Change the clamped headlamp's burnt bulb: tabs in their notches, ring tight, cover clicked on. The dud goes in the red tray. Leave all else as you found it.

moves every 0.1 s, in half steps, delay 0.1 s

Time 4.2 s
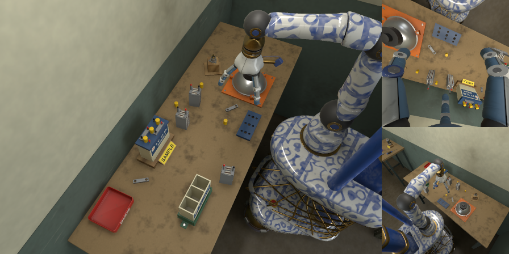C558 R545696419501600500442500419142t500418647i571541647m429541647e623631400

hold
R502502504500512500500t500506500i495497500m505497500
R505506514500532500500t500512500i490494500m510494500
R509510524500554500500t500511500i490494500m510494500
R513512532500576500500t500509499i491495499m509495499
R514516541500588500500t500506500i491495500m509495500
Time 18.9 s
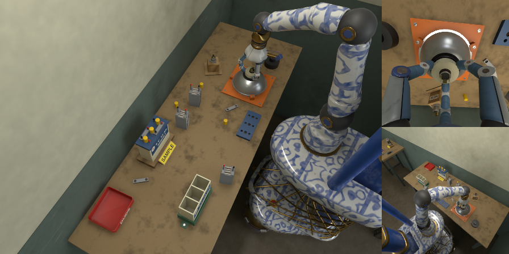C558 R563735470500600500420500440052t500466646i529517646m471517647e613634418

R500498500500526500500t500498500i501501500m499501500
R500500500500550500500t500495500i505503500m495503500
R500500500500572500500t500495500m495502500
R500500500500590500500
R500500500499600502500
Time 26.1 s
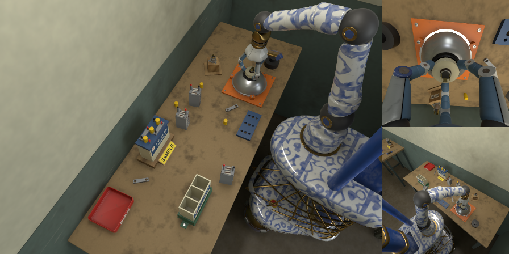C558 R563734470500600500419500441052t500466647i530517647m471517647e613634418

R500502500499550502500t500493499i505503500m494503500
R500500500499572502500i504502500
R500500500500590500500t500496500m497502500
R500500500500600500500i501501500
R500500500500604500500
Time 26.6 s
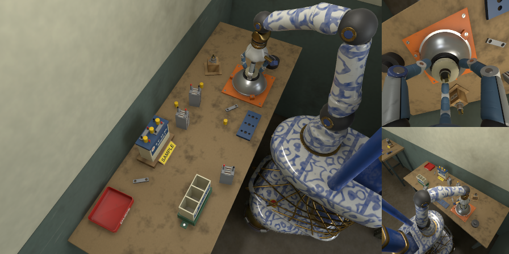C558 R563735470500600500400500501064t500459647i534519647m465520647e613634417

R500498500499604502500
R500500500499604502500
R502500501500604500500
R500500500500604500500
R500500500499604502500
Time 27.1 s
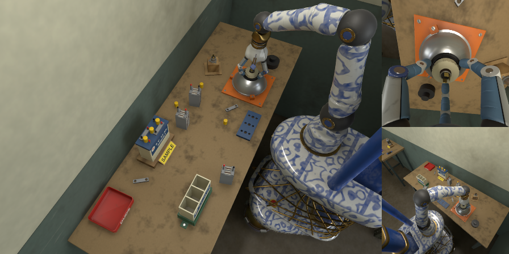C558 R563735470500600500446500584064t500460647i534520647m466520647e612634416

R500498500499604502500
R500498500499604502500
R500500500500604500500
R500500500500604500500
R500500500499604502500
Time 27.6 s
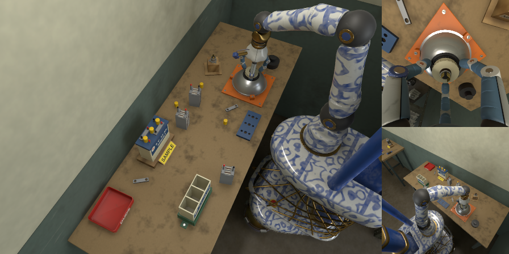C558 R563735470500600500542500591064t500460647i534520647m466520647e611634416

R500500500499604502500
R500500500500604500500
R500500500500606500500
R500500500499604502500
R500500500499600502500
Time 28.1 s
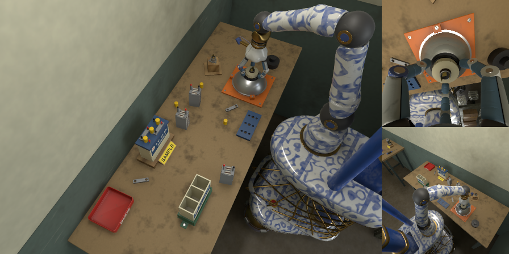C558 R563735470500600500599500513064t500460647i534520647m466520647e610634415

R500500500500588500500
R501498498498572499500t500504500i497499500m503498500
R500498500500548500500t500509500i493496500m507495500
R500500500500526500500t500513500i490494500m511494500
R500500500500512500500t500506500i496497500m504498500
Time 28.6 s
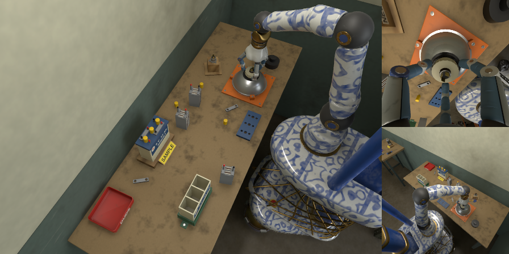C558 R563734470500600500586500449054t500465647i531518647m470517647e610634414

Rt500505498i494497498m506497498
Rt500511495i486493494m513492494
Rt500516493i480489491m519488491
Ri481489492
R500500500500494500500t500515495
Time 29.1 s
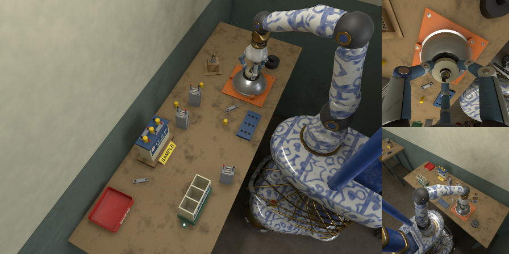C558 R563735470500600500584500446049t500468646i528516646m472516646e609634414

R500498500500486500500
R500498500500470500500m518490493
R500498500500450500500
R500498500500426500500
R500498500500408500500
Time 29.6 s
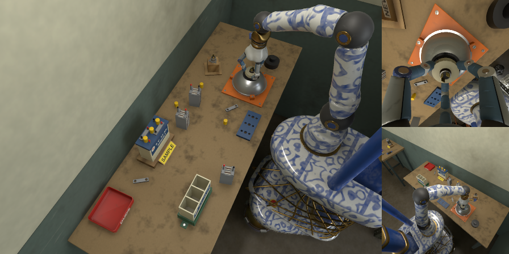C558 R563735470500600500597500474049t500468646i528517646m472516646e610634415

R500498500503400500500
R500496500503396500500
R500496500500396500500
R500496500500398500500
R500496500500398500500
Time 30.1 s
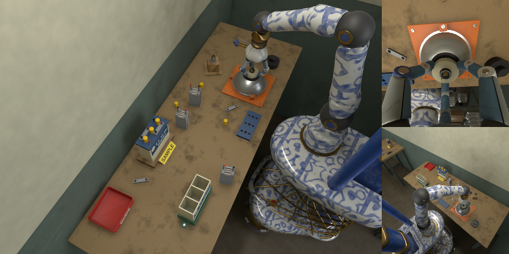C558 R563734470500600500576500565049t500468646i528517646m472516646e611634415

R500496500500398500500
R500496500502398501500
R500496500503398500500i483488493m519490492
R500494500501398498500
R500494500500398500500
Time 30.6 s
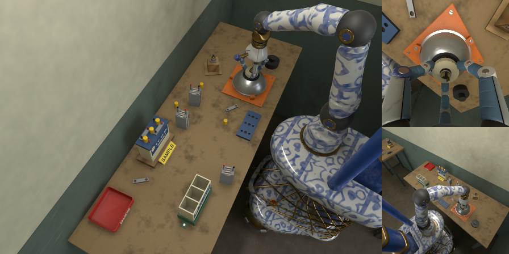C558 R563734470500600500488500599049t500468646i528517646m472516646e612634416

R500494500500398500500
R500494500500398500500
R500494500500398500500
R500494500502398501500
R500494500503398500500
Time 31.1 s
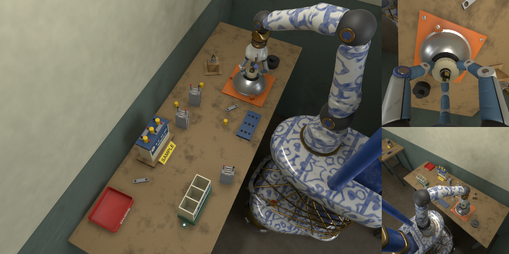C558 R563734470500600500411500546049t500468646i528516646m472516646e612634417

R501494498501398498500
R500492500500398500500
R500492500500402500500
R501494498501418498500
R501500498500440500500
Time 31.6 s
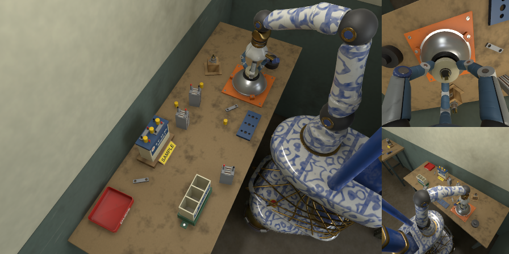C558 R563733470500600500411500455049t500468646i528516646m472516646e613634417

R500500500500468500500
hold
hold
hold
R501494498
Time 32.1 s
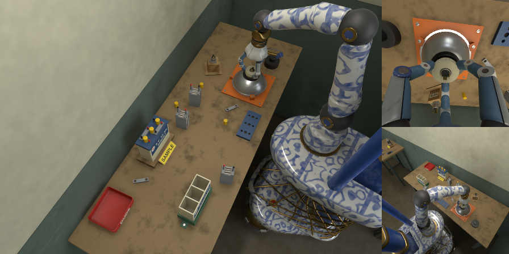C558 R563733470500600500422500437049t500468646i528516646m472516646e613634417

R501488498
R500480500
R500474500
R500470500
R500468500
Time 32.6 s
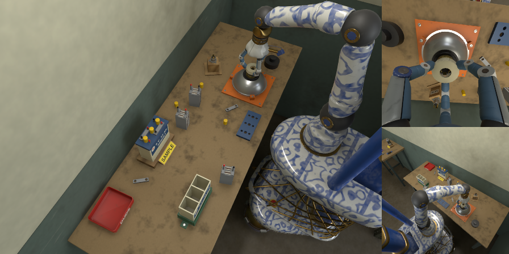C558 R563727470500600500422500438049t500468646i528516646m472516646e615633415

R500474500
R500482500
R500490500
hold
hold
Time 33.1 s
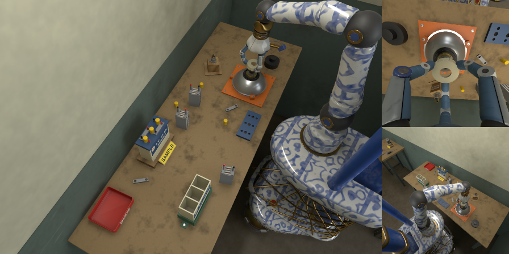C558 R563723470500600500422500438049t500468646i528516646m472516646e616633414

hold
R501490508500510500500
R502482521500524500500
R502496544500538500500
R501516566500548500500
R503530580500552500500
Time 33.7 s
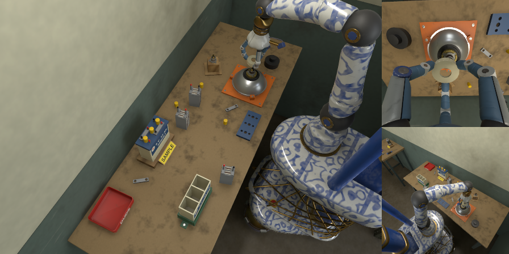C558 R563722477500600500410500456049t500468646i528516646m472516646e613635420

R504534588500554500500e475526566
R503534590502552501500
R503534592502552501500
R503538590502554501500
R504546585502554501500
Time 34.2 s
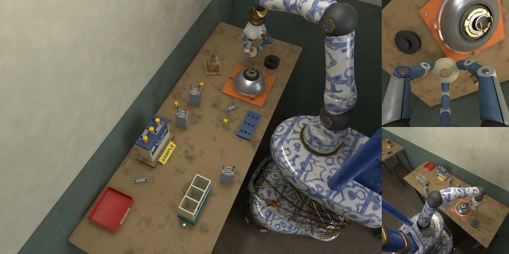C558 R563731501500600499400501506049t500468646i528516646m472516646e604644438

R502560571502552501500
R501572556502550501500t500514495i482489492m517489493
R501572536502542501500
R500564517502530501500
R499548504503516500500
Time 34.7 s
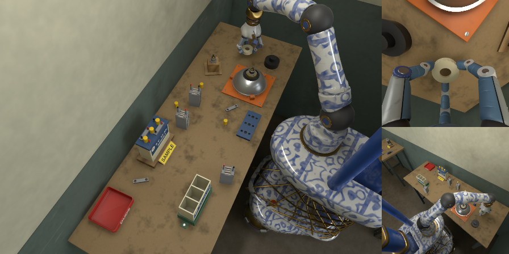C558 R564749516500600499413501549049t500468646i528516646m472515646e598655451

R499530502
R500514500
hold
hold
R500500500t500507498i491494497m509495497
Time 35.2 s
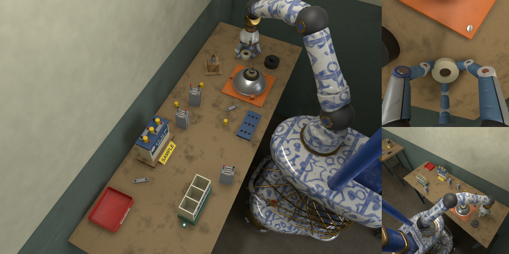C558 R564755517500600500415500553049t500468646i528516646m472515646e597656452

R500498500t500499500i500499500m501500500
Ri501500500m499500500
Rt500499500i501501500m499501500
R500498500t500499500i501501500m498501500
R501494498t500498500i502501500m498501500
R500476497t500493500i505503500m495503500
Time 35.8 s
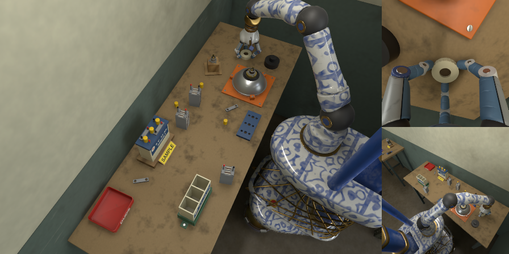C558 R564754517500600500415500553054t500465646i530517646m469517646e597656451

R500454493t500502500i498499500m503500500
R500434477500508500500t500510500i492495500m509496500
R500422460499516502500i490494500m511495500
R498428439499526502500t500502499i497498499m503498499
R496440422498534499500t500508497i489494496m511494496
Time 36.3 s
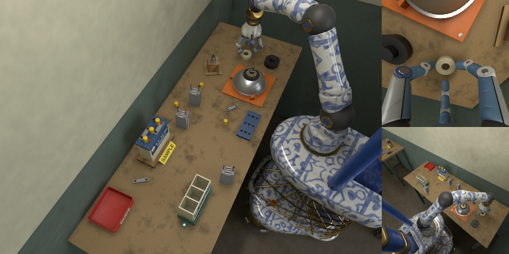C558 R564739510499600500420499560041t500472646i525514646m476514647e601647440

R496450412498536499500t500504500i497499500m502498500
R497458408498538499500t500505500i494497499m506496499
R496460405497538500500t500508498i490494496m510494496
R495462406497536500500t500499501i501500501m499501501
R498468413498536499500i504502502m496503502
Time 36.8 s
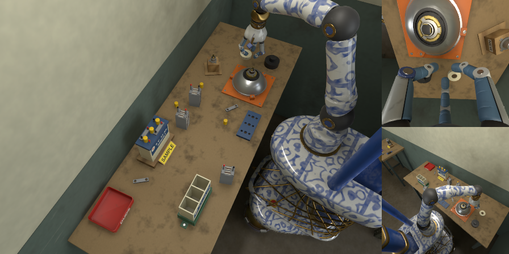C558 R563726485500600500445499584021t500479644i515509643m485508643e609636420

R499482422498536499500
R498512443497530500500
R497542468497522500500
R497550488
R500542497500504500500
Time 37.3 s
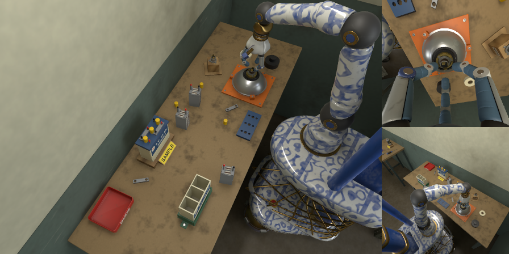C558 R563729470500600500470500595034t500475647i521512646m479512646e612634414

R502524501
R502508501
hold
hold
Rt500503500i499499500m502499500
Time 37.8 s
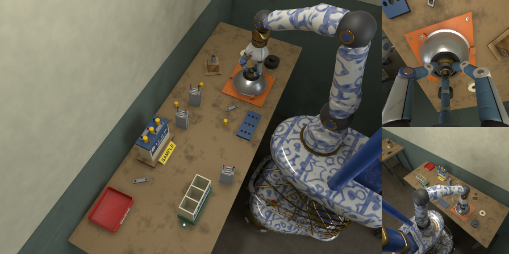C558 R563733470500600500470500596034t500475647i521512646m479513646e611634415

R500498500t500508500i494496500m506496500
Rt500512500i491495500m510494500
Rt500511500i490495500m510494500
Rt500503499i497499499m503498499
Rt500505496i493496495m507496495
R500498500t500509494i488492492m512493492
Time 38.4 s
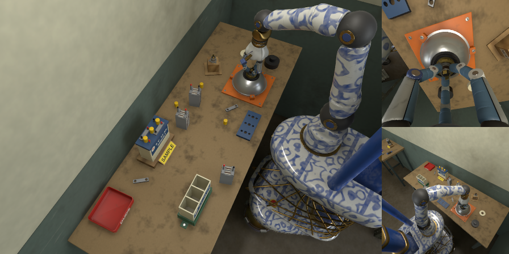C558 R563733470500600500470500596019t500484647i515509647m485509647e611634415

R500490500t500510495i487492493m513493493
R500480500
R500474500
R500464500
R500454500
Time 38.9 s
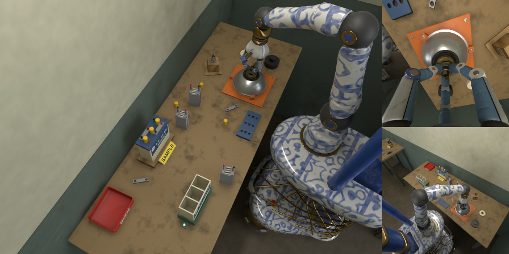C558 R563728470500600500470500596017t500484646i515508646m486508646e613633413

R500436500
R501426498
R501436498
R500456500
R499478502
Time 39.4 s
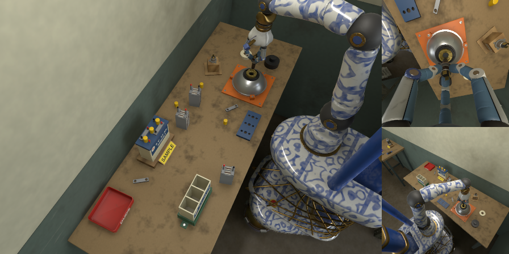C558 R563711470500600500470500596017t500484646i515508646m486508646e617632410

hold
hold
R500500500
R500500500500496500500
R500500500500478500500
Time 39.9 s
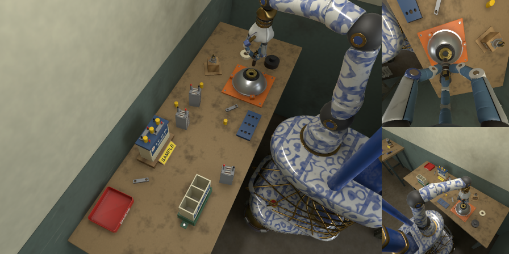C558 R563710470500600500469500595017t500484646i515508646m486508646e617632410

R500500500500456500500
R500498500500430500500
R500498500500410500500
R500500500501402498500
R500500500501402498500
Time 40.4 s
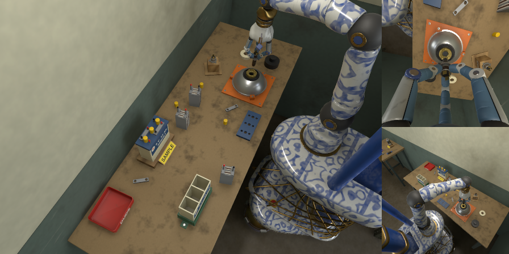C558 R563710470500600500416500554017t500484646i515508646m486508646e617633410

R500500500500402500500
R500500500500402500500
R500500500501400498500
R500500500501400498500
R500498500500400500500
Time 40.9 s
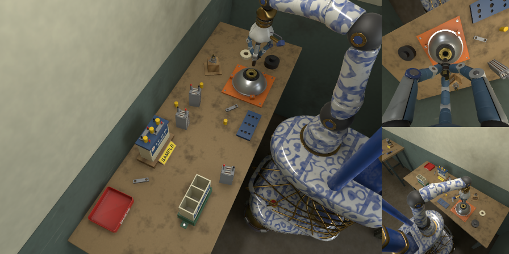C558 R563710470500600500407500463017t500484646i515508646m486508646e617633410

R500498500500402500500
R500500500500402500500
R500500500501404498500
R500500500503420500500
R500500500502444501500
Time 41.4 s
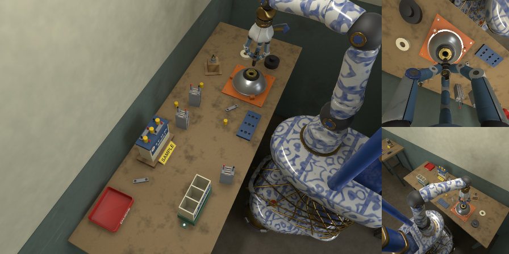C558 R563710470500600500470500405017t500484646i515508646m486508646e617633410

R500500500500472500500
R500498500500492500500
hold
R500500500500500500500
R500500500
B500504501
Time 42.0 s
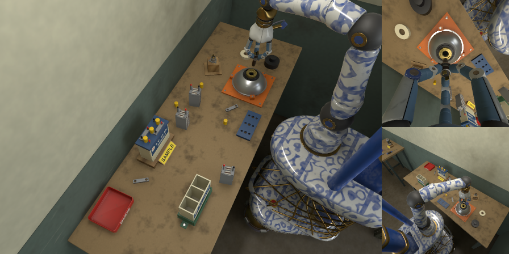C558 R563710470500600500483500401017t500484646i515508646m486508646e617633410

B499510503
B497517506
B496524508
B496531510
B495536511
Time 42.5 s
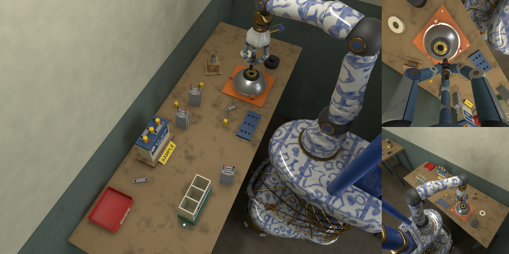C558 R557710460500600500485500401017t500484646i515508646m486508646e612632400

B494541513
B494544514
B493547515
R500500500 B493548515
B493549516
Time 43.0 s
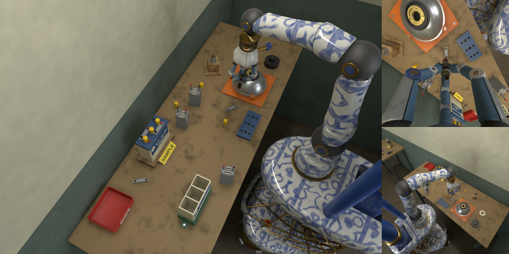C558 R543710434500600500490500400017t500484646i515508646m486508646e600632376

Rt500509496i488492493m511493494 B493549516
B493548515
B493545514
B494542513
B495537512
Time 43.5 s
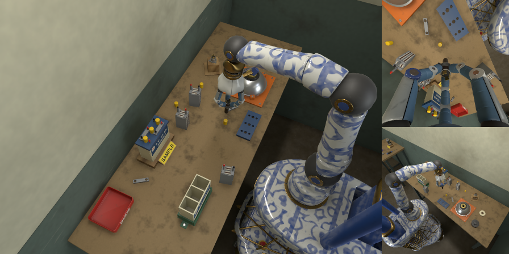C558 R528710405500600500496500400017t500484646i515508646m486508646e589632351

B496531510
B497526508
B497519506
B498512504
B499505502
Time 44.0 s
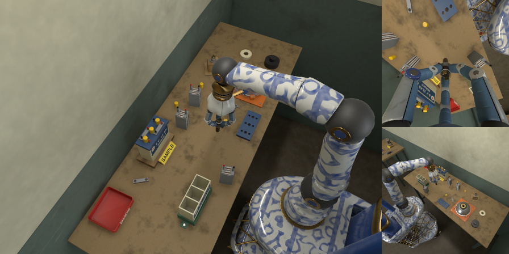C558 R521710388500600500499500400017t500484646i515508646m486508646e584632338

hold
hold
hold
hold
R482504487502494504500
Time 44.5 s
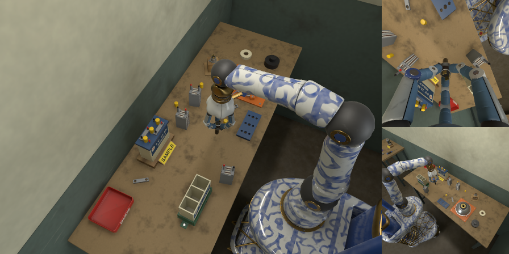C558 R521710387500600500499500400017t500484646i515508646m486508646e584632338

R463510472506486509500
R444514458508480513500
R428516449511474516500
R420520443514470518500
R419520442514472518500
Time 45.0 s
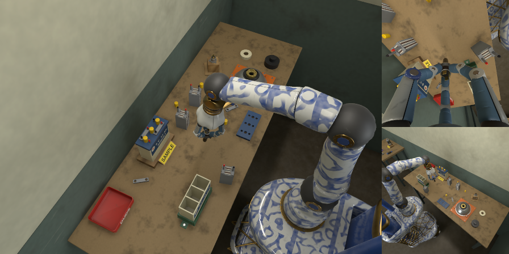C558 R507713377489599506517508402017t500484646i515508646m486508646e583632336

R420520443514472518500
R419520442516472519500
R420520440517472518500
R420522440518472516500
R419522442518472516500
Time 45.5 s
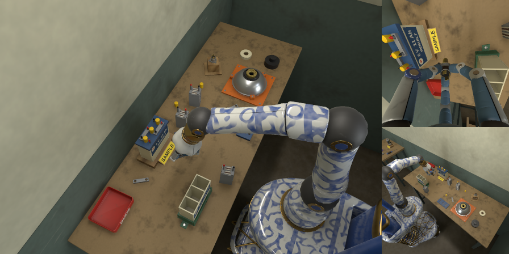C558 R484719361471594515539526412017t500484646i515508646m486508646e577634335

R419520442521472516500
R419520442521474516500
R419522442521474516500
R419522442524474515500
R419522442525474514500
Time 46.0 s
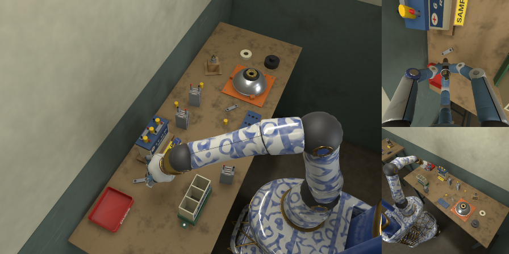C558 R462725345454586523555548431017t500484646i515508646m486508646e563638332

R419520442525476514500
R418522443528478513500
R421522446528478513500
R427520448526478512500
R441514458523484510500
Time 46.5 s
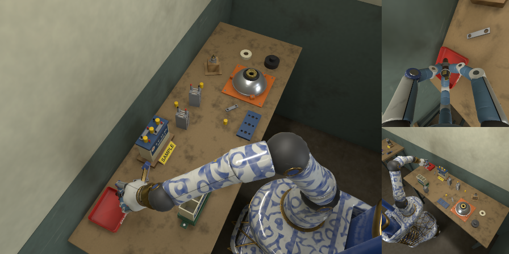C558 R440731329439573530561568459017t500484646i515508646m486508646e547647322

R459508472518488509500
R480504487
R494500498
hold
hold
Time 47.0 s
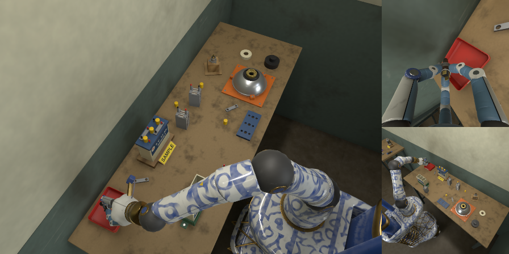C558 R432733324433567532560574470017t500484646i515508646m486508646e543650318

hold
hold
hold
R499498502
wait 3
R502518501
